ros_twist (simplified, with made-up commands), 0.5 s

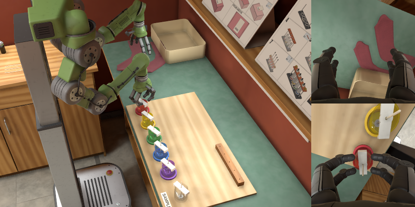R 357 -36 85, 0 1 -100, -92 -39 0, 33, tips 18 -24 131, 18 25 131, -18 25 131, -18 -25 130. L 452 347 167, 0 0 -100, -26 97 0, 126, tips 18 74 147, 18 -74 146, -18 -74 147, -18 74 147. Base. Camera 8 -1431 1301, 22 73 -65, 95 -30 -2

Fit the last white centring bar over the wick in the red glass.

right_twist: {linear: {x: -0.014, y: 0.123, z: 0.135}, angular: {x: 0.00, y: 0.00, z: 0.00}}
right_gripper: {position: 0.079}
right_thumb: {thumb_x: 0.000, thumb_y: -0.049, thumb_z: 0.032}
right_index: {index_x: 0.000, index_y: 0.048, index_z: 0.030}
right_middle: {middle_x: 0.000, middle_y: 0.048, middle_z: 0.030}
right_ring: {ring_x: 0.000, ring_y: -0.047, ring_z: 0.031}
left_twist: {linear: {x: 0.000, y: 0.000, z: 0.000}, angular: {x: 0.00, y: 0.00, z: 0.00}}
left_gripper: {position: 0.126}
left_thumb: {thumb_x: 0.000, thumb_y: 0.000, thumb_z: 0.000}
left_index: {index_x: 0.000, index_y: 0.000, index_z: 0.000}
left_middle: {middle_x: 0.000, middle_y: 0.000, middle_z: 0.000}
left_ring: {ring_x: 0.000, ring_y: 0.000, ring_z: 0.000}
cmd_vel: {linear: {x: 0.000, y: 0.000}, angular: {z: 0.000}}
